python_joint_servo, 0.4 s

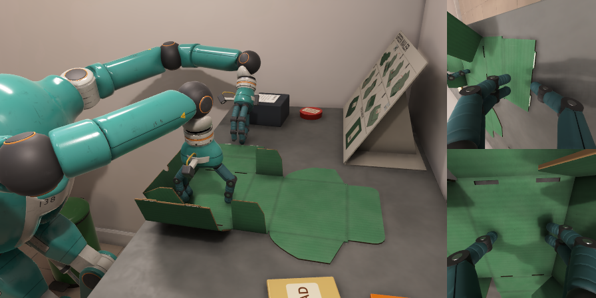R joints 125 44 -77 77 102 -88 -119, 575 -23 869, -1 10 -99, -100 0 1, 80, tips 0 -49 145, 12 48 146, -12 48 147. L joints 108 83 -75 78 134 -76 -75, 583 268 878, 0 -61 -79, 1 79 -61, 32, tips 0 23 145, 12 -25 147, -12 -26 146. Torso joints 330. Base. Camera 829 -660 1321, -28 85 -44, 96 28 -7
right.servo_j([2.177, 0.761, -1.343, 1.345, 1.782, -1.537, -2.072])
right.gripper.move(0.080)
right.move_thumb(0.000, -0.049, 0.145)
right.move_index(0.012, 0.048, 0.146)
right.move_middle(-0.012, 0.048, 0.147)
left.servo_j([1.890, 1.446, -1.312, 1.363, 2.346, -1.332, -1.315])
left.gripper.move(0.032)
left.move_thumb(0.000, 0.023, 0.145)
left.move_index(0.012, -0.025, 0.147)
left.move_middle(-0.012, -0.026, 0.146)
torso.move(0.330)
base.move(0.000, 0.000, 0.000)

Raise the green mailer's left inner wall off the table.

right.servo_j([2.153, 0.770, -1.356, 1.381, 1.752, -1.494, -2.052])
right.gripper.move(0.084)
right.move_thumb(0.000, -0.050, 0.146)
right.move_index(0.012, 0.053, 0.149)
left.servo_j([1.898, 1.421, -1.305, 1.382, 2.330, -1.315, -1.272])
left.gripper.move(0.037)
left.move_thumb(0.000, 0.028, 0.146)
left.move_index(0.012, -0.026, 0.146)
torso.move(0.329)
